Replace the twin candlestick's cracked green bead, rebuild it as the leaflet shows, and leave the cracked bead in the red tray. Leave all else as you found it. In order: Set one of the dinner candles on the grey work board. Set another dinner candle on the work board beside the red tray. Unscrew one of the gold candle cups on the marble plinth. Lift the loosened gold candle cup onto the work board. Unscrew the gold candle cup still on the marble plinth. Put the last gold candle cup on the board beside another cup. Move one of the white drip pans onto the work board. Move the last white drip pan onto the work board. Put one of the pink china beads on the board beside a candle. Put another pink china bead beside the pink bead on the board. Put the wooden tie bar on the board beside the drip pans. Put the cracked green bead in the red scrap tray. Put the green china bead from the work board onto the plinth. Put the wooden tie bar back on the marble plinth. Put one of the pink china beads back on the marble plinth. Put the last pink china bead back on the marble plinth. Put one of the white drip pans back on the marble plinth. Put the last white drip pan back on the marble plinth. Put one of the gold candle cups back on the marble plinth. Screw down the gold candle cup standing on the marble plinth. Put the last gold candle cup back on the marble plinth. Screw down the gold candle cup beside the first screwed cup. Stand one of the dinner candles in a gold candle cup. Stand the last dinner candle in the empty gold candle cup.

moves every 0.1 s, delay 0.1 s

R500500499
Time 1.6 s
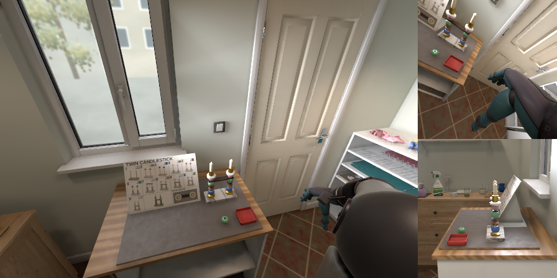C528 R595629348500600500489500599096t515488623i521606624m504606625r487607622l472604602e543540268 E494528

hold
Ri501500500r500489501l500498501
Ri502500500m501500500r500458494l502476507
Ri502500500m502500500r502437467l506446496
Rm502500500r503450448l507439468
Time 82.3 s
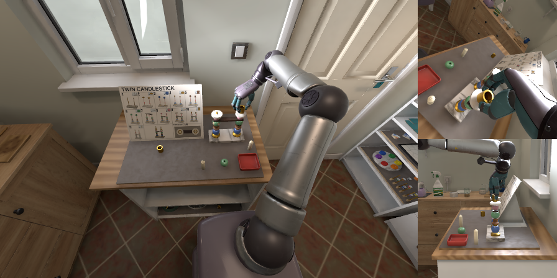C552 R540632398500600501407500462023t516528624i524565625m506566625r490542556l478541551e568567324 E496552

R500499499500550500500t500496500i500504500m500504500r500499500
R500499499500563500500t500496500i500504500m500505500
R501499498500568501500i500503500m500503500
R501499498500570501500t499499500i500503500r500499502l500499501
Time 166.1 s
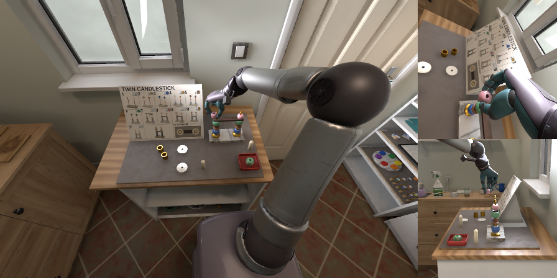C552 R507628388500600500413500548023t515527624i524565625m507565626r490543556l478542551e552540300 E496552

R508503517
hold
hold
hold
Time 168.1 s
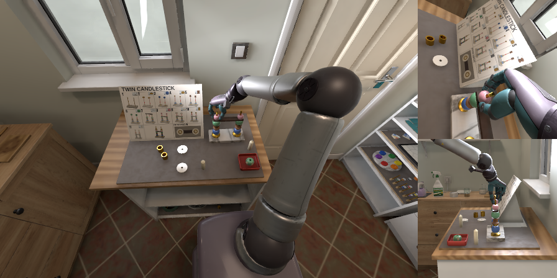C552 R510643397500600500416500554023t516527624i524565625m507565626r489543556l478542551e555548311 E496552

hold
R501498499t501514496i499493498m499493497
R501494499t500499500i500499500m500499500
R501486499t500498500i500502500m500502500
R500478499t500497500i500504500m501504500
R500470499t500492500i500511500m500511500r500499502l500499501
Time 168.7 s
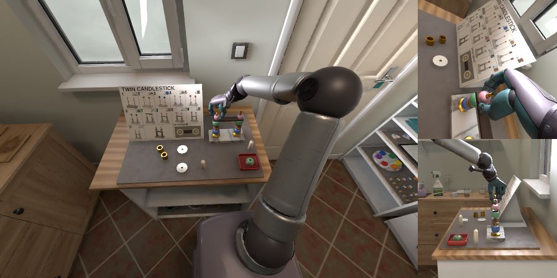C552 R510642397500600500416500554027t516524624i524566626m506566626r489543556l478542551e555547310 E496552

R498469498t500492500r501496503l501497503
R486482492500497500500t500495500i500506500r500499505l501498505
R472501485500494500500t500496500i500503499m500503499r500499504l501499503
R458523478500488500500t500489500i499511499m500511499r500501505l500500502
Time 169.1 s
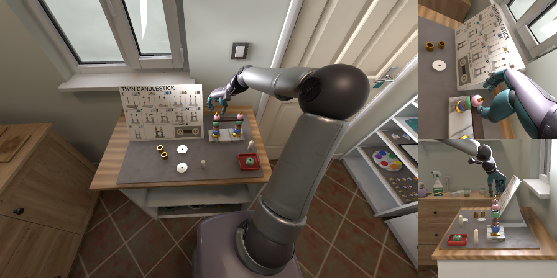C552 R509633396500600500415500553045t515517624i524577626m506577626r490540559l478539554e553544306 E496552

R451537474500484500500i500510500l500500502
R448546473500480500500i500507500r500501503
R448549472500479500500r500500502l501500502
R449550473500478501500l501500502
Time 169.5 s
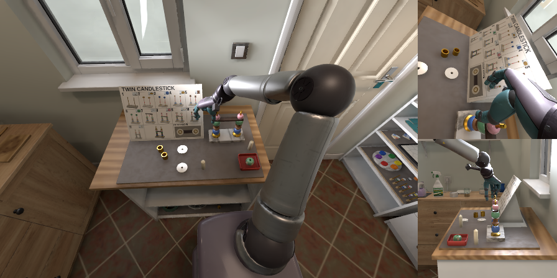C552 R493643389500600500407500538065t515507624i524587625m506587625r490541564l478539557e551547311 E496552

R449551473500478501500r500499501
R450552474500478501500r500499501l500500502
R452552475501479500500l500500501
R460548478501483500500
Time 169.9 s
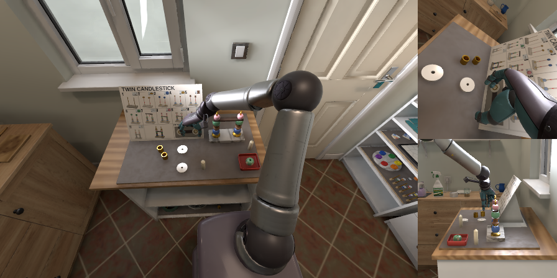C552 R475661380500600500401500512066t515506624i524587625m506588625r490541566l479539559e547557324 E496552

R471540483500488500500
R484525490e487518514
R493512495500497501500
hold
